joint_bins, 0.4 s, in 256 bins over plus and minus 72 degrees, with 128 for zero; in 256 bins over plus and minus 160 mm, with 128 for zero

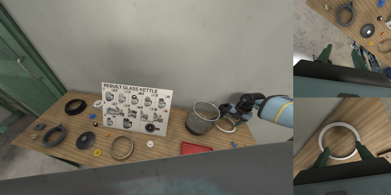R joints 56 73 -69 74 -96 67 -132, 389 -594 46, 0 0 -100, -74 -67 0, 78. L joints 107 91 -88 110 93 -100 23, 331 516 300, -1 1 -100, 6 -100 -1, 60. Torso joints 511. Base. Camera 102 -10 637, 69 -8 -72, -12 -99 0

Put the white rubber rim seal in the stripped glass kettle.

129 126 128 127 127 129 122 181 128 128 128 128 128 128 128 138 128 128 128 128
